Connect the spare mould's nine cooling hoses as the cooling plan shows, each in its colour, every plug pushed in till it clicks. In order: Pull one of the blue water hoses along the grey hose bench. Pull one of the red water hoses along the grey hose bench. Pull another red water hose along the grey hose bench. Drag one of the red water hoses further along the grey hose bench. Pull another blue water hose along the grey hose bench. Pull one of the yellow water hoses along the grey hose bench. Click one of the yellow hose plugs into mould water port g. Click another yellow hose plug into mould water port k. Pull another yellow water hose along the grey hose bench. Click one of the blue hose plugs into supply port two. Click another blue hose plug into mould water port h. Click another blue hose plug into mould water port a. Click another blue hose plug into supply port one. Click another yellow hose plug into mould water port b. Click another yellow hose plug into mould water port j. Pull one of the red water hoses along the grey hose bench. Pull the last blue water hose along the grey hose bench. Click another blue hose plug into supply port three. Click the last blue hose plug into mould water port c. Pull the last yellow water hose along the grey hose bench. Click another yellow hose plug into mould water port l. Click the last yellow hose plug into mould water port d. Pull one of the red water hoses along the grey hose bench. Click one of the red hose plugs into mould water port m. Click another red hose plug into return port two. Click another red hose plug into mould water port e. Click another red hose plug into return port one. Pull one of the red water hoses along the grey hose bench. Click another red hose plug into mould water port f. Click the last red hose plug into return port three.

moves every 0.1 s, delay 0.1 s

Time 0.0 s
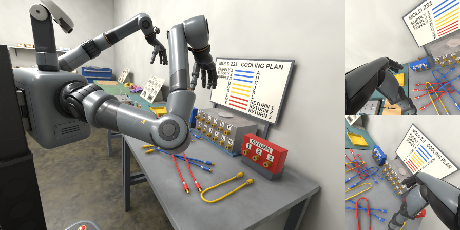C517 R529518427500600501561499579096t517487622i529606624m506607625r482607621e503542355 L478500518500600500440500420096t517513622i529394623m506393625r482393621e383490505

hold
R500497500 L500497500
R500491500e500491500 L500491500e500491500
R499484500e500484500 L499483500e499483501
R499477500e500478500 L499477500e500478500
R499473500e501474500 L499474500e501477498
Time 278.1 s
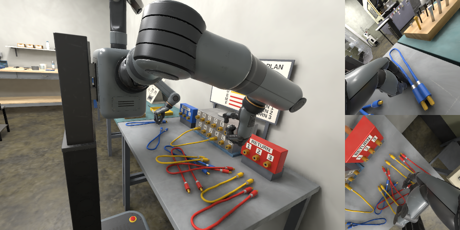C517 R554552397452550572527587459029t517515608i527578609m506544575r487540567e498491320 L480606553500600500597500523000t516458621i524449624m506451624r487459559e437507557

L498462504t505470485m500515491r500499499
L500466500i499518492r500499498
L500477499r500499498
L500489500i499517492m500512492
L500497501t504479489i499512494m500509494r500499498
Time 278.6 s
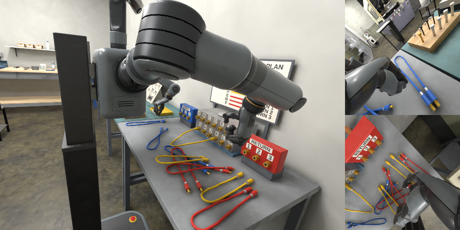C517 R553552397452549572527587459029t517515608i527578609m506544575r487540567e498491320 L480591553500600500597500523000t516455621i524449625m506452624r486457557e432500558

Lt502487493i499508496m500505496r500499498
Lt501495497i500504498m500501499r500499498
Lt500503500i500501500m500498501r500499498
Rt500498503i500503505m500500504 Lt500503500i500499500m500498501r500501500
Rt500492511i501512513m500505522 Lm500498501r500501503
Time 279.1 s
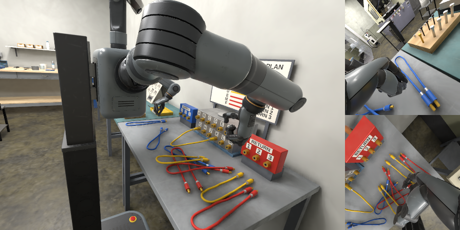C517 R553552397452549572527587459030t517514609i527579610m506544576r487540567e498491320 L480591553500600500597500523000t516458621i524447625m506449624r486456555e432500558

Rt499482514i502522514m500527542 Lt500501500r500502504
Rt500476510i502523508m500552543 Lr500501504
Rm500553526 Li500501500r500501503
Rm500538508
Rt500496499i500502500m500519500 Lm500501500
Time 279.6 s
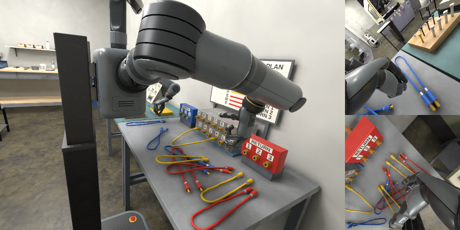C517 R553552397452549572527587459096t517489622i529606623m506599625r487540567e498491320 L480591554500600500597500523000t516459621i524447625m506448625r487459560e432500558

Lt500499500r500500501
Li500501500
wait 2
Li500502499
Lm500501499
Lt501498500
hold
Li500502500m500501500
hold
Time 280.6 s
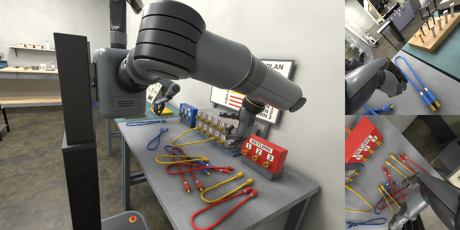C517 R554552397452549572527587459096t517487622i529607623m506607625r487540567e498491320 L480591554500600500597500523000t516458622i524447625m506449625r487459561e432500558

Lm500502499
Rt500511502i499495502m500495500 L500496499t501500500i500500499m500500499
Rt500517502i499489502m500489500 L500489499t500510502i501489502m500490501r500501502
Rt500516501i499489501m500488500 L504481494500502500500t500523502i502476502m500477502r500501505
Rt500511500i499489500m500488500 L511473483500506500500t500526501i502476500m500477500r500501505
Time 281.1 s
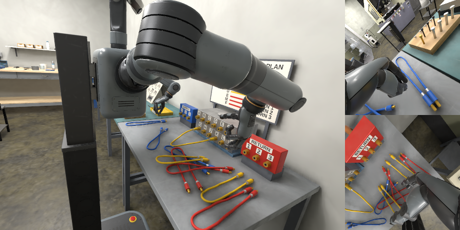C517 R553552397452550572527587459078t517502624i528596625m506598625r487540567e498491320 L481586552500600500598500522013t516467623i525437627m506439626r487459563e431499558

Rt500511500i499491499m500488500 L518472471500511501500i502483499m500482499
Rt500509500i499489500m500488500 L524479462500514501500t501509500i501493498
Rt500507500i499489500m500488500 L526485458500516501500e535498493
Rt500510499i500498500m500498500 L527488456500518501500e540499490
Rt499500500i500499500m500499500 L526488458500518501500e539499488
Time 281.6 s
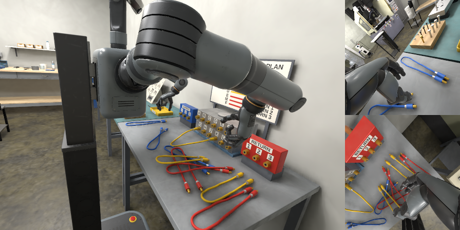C517 R554552397452550572527587459050t517515624i527582625m506581625r487540567e498491320 L494575533499600500600501494048t517486624i526421625m506421625r487460566e446497555

Rt500499500i500498500m500498500 L524487461500518501500e538495485
Rt501510499i499491500m500491499r500500498 L519487468500515501500e533486483
Rt500499500i500499500m500499500r500500501 L513490477500510500500e523482485
Rt500498500i500499500m500500501r500500501 L508493487500506500500e513486490
Rm500502501r500500501
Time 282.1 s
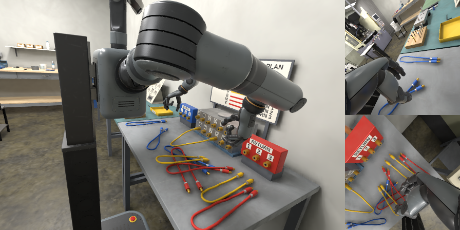C517 R554552397452549572527587459045t517517623i527579625m506579625r487540567e498491320 L504569518498600501596503470048t517486624i526421625m506421625r487460566e461490548

hold
hold
L500500500
B500500503
B500500514
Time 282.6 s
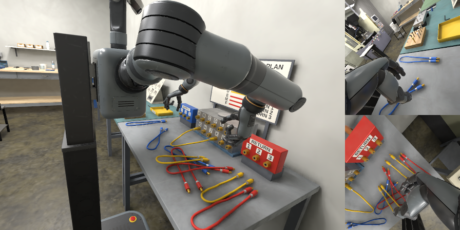C517 R554552397452549572527587459048t517515624i526579625m506579625r487540567e498491321 L504569518497600501596503470048t517486624i526421625m506421625r487460566e461490548

B500500530
R500499502 L499500502 B500500545
B500500557
R499500503 B500500565
L499500501 B500500569
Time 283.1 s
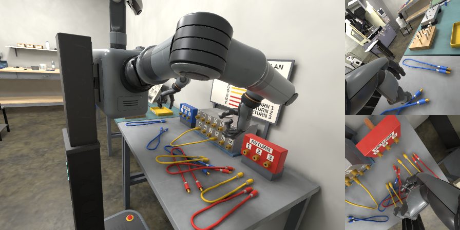C517 R557552419440549563534587464048t517515624i526579625m506579625r487540567e516491333 L487569529497600501599503488048t517486624i526421625m506421625r487460566e440490551

R500500500500499500500 B500500569
B500500565
B500500558
B500500547
B500500533
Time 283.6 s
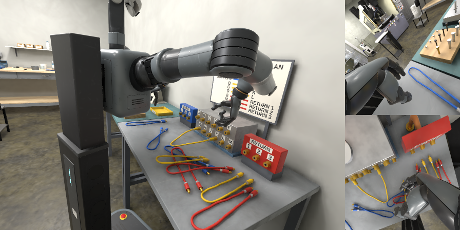C517 R555552448427550546542587473048t517515624i526579625m506579625r487540567e536491355 L462569539497600500599503511048t517486624i526421625m506421625r487460566e410490549

R500500498 B500500517
R500500497500501500500 L502499498
R501500497
hold
hold
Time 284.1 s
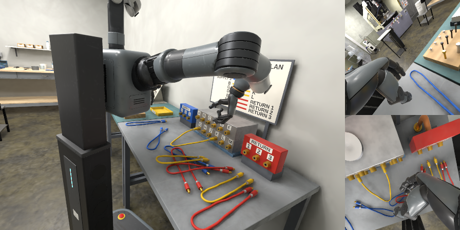C517 R555552451426550545542587474048t517515624i526579625m506579625r487540567e537491358 L459569539497600500599503514048t517486624i526421625m506421625r487460566e407490548

hold
hold
hold
hold
L505504496500502500500
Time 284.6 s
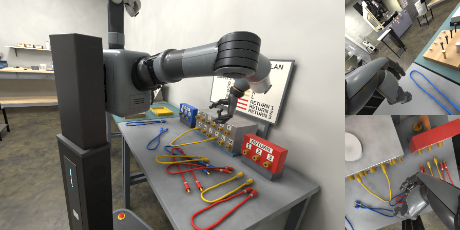C517 R555552451426550545542587474048t517515624i526579625m506579625r487540567e537491358 L459569539497600500599503514048t517486624i526421625m506421625r487460566e407490548

L512509492500505500500
L523514486500509501500
L532518479500512501500
R501501500 L538519475500514500500
L540518473500514500500e548505483
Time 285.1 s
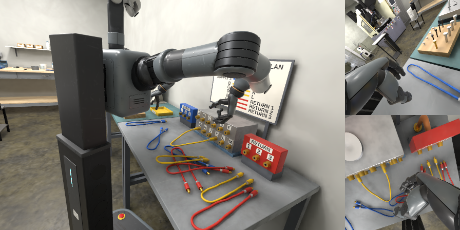C517 R555552451426550545542587474048t517515624i526579625m506579625r487540567e537491358 L473577531496600500600504496048t517486624i526421625m506421625r487460566e425496546

L540519473500515500500e550502477
R499500500500499500500 L538522474501515500500e546509475
L532528478500515500500
R500500501 L526532483500514500500
L517528489500511499500
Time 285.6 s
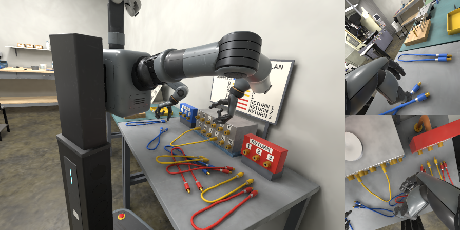C517 R555552451425550544543587474048t517515624i526579625m506579625r487540567e538491358 L493591519494600501595506468048t517486624i526421625m506421625r487460566e449503534

L509518495500507499500
L503509498
L500503499500501499500
L499500500
hold
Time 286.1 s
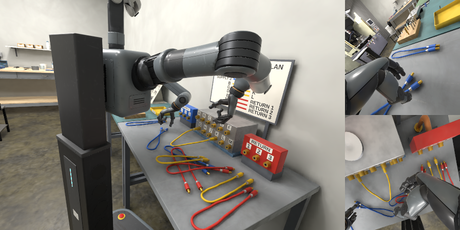C517 R555552451425550544543587474048t517515624i526579625m506579625r487540567e538491359 L495596518495600502592505462048t517486624i526421625m506421625r487460566e452506532

L500501501t500496500i500503500m500503500
L502507502t500490500i499509500m500509500
L504514502500499500500t500495499i500502499m500502499
L504518502t501485497i499507498m500507498r500500498
L503519502500499500500t500497500i500505500m500504500r500500501
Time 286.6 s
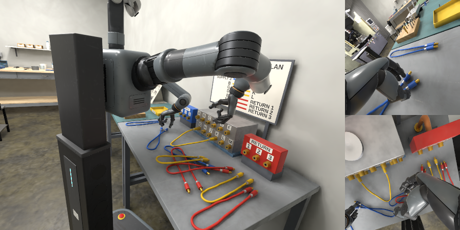C517 R555552451425550544543587474048t517515624i526579625m506579625r487540567e538491359 L496601519495600502593505463034t517477623i526427624m506427624r487460566e453509530

L502517501t499498501i500503501r500500501
L502513500t499501501i500502501m500503501r500500501
L501512499t500492498i500504499m500504499r500500499
L500511500t502479494i499511497m500509497r500500497
L499510500t500501500i500501500m500499501r500500501
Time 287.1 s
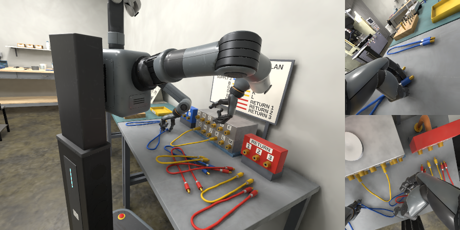C517 R555552451425550544543587475048t517515624i526579625m506579625r487540567e538490359 L498608519494600502593506464014t517467622i525435624m506437622r487460566e455514528

Lm500494503r500500501
Lt499512503i500496501m500494503
Lt499513503m500496501
Lt499513503m500498501
Lt499509502i500503500m500504500
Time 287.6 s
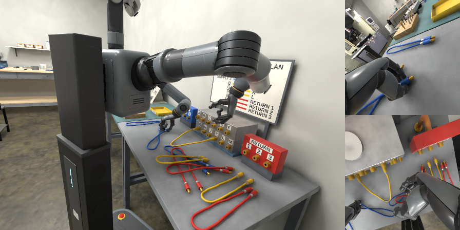C517 R554552451425550544543587475048t517515624i526579625m506579625r487540567e538491359 L497608519495600502593505464017t517466621i525433624m506433625r487460567e455514528

Lt500508502
Li500504500m500505500
Li500504500m500505500
L501507500i500505500m500505500
Li500505500m500499500
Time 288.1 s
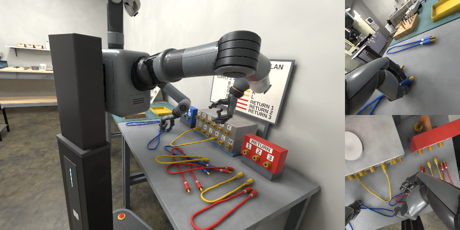C517 R554552451425550544543587475048t517515624i526579625m506579625r487540567e538491359 L497608519495600502593505464014t517468622i525436625m506438625r487460567e455514528

Lt500506502i499506500m500499500
Li499507500
Li499508499
Li499510499
Li499511498
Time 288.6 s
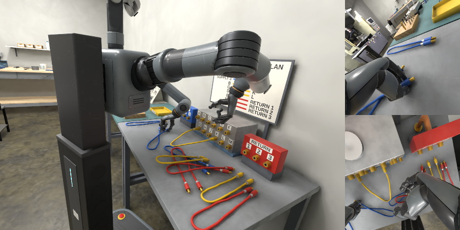C517 R554552451425550544543587475048t517515624i526579625m506579625r487540567e538491359 L497608519495600503593506464015t517470623i525439626m506437625r487460567e455514528

Lt501490498i499512496m500507497r500500499
Lt502477492i499517492m500513494r500500497
Lt504469487i498521490m500516492
Lm500513494r500500497
L500507500t504470487m500513494r500500497
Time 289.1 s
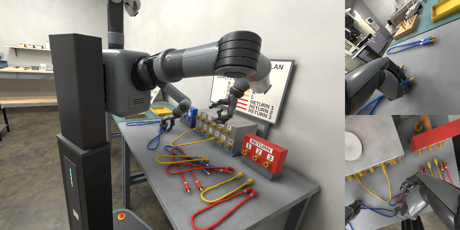C517 R554552451425550544543587475048t517515624i526579625m506579625r487540567e538491358 L497608519495600503593505464009t517467622i525441625m506441623r487460564e455514528

Li498521491m500514494r500500497
hold
L500504500500500500500t504469487i498522491m500515493r500500497
L500499499502500499500
L500488499505500497500
L499476499509500496500t504468486i498523491m500515493r500499498
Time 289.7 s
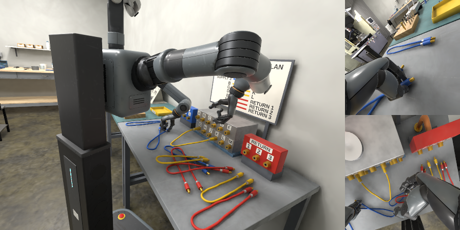C517 R555552451425550544543587474048t517515624i526579625m506579625r487540567e538491358 L497607519496600505593505464009t517468623i524442626m506442623r487460559e455512529

L498474498509500496500
L499481498506500497500
L500489499503500499500t505467485i498524490m500516492r500499499
L500496501501500500500
hold
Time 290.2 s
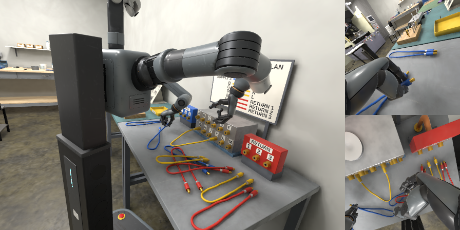C517 R555552451425550544543587474048t517515624i526579625m506579625r487540567e538491358 L497597518501599517593505464009t516468623i524442626m506442624r487458557e455505529

hold
hold
hold
hold
hold
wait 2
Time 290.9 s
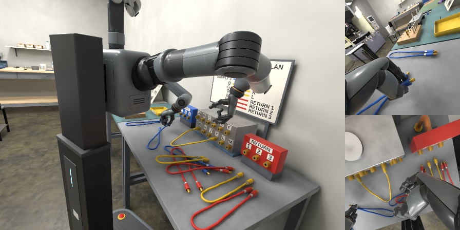C517 R555552451425550544543587474048t517515624i526579625m506579625r487540567e538491359 L497597519501599517593505464009t516468623i524443626m506443624r487458557e455505529

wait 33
R495502505499499498500 L498497499501500499500
R490505511498498496500 L496493500503500499500
R482510520496497493500 L494488501504500497500
R475513529495495490500 L491484502505500495500
R470514535494494488500 L489483505504500492500
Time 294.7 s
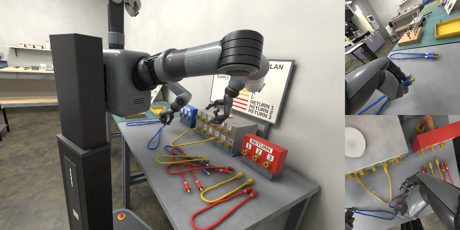C517 R549556457428557539550582473048t517515624i526579625m506579625r487540567e542488364 L496593519505598522593503465009t516468623i524443626m506443624r487458557e453500531

R468513537494495488500 L487486507502500489500
R468512537494495488500 L486489509500500486500
R468511536495495488500 L486491511498501485500
R469509534496496490500e520482557 L486494512497501484500
R471507532497496491500 L486497511496501483500
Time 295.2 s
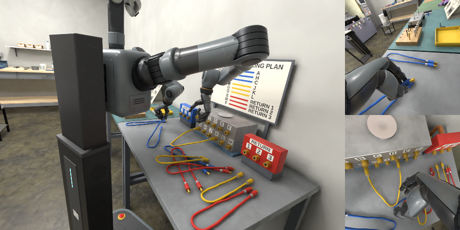C517 R531564476440575526570566472048t517515624i526579625m506579625r487540567e556479391 L489587523529593524591481464009t516468623i524443626m506443624r487458557e437490540

R474506530497496491500 L486499510495501483500
R475507528497497491500 L486501510495502484500
R476507527498497492500 L486503510495502484500
R476506527498497493500 L487503510495502484500e457496510
R477506526498497493500 L486504509494502484500e456498507
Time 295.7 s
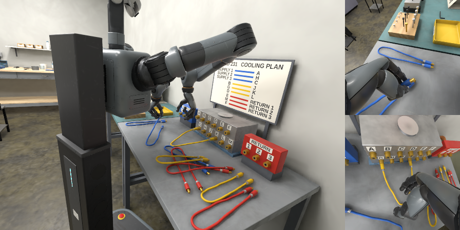C517 R516568491451586518582552474048t517515624i526579625m506579625r487540567e556474423 L482587529558580516579450464009t516468623i524443626m506443624r487458557e413487547

R477507525498497492500 L485506507494501483500e455501505
R478508524498497491500 L485507506494501483500
R478508525498496491500 L485507506494501484500
R479509524498496492500 L484508504493501484500
R479511523498496491500e473502544 L482510501492501484500
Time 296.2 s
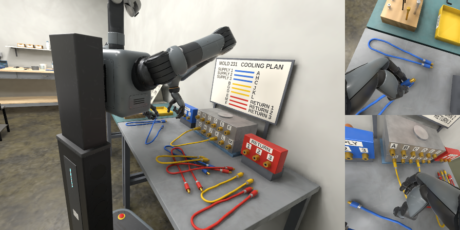C517 R503573504465593512590537478048t517515624i526579625m506579625r487540567e545474450 L475590532581558508557424469009t516468623i524443626m506443624r487458557e389490547

R478513523498496490500e468504544 L480510498492500484500
R478516523498495489500e465509543 L477510493492499485500
R479521522498494486500 L473510485491498488500
R481526520499494485500 L471509479490497490500
R485529514499494485500 L472507476491497494500e466510483
